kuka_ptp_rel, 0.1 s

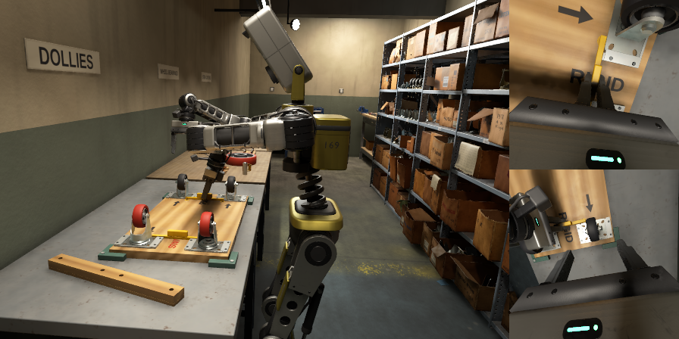R joints 68 47 -47 91 -91 104 -50, 480 -231 206, 0 31 -95, 100 -1 0, 80. L joints 82 -14 -103 83 -114 81 100, 378 -148 48, 31 0 -95, -1 -100 0, 11. Torso joints 460. Base. Camera 98 1209 470, 6 -97 -22, -100 -7 3

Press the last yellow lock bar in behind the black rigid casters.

L: GRIP(0.2)
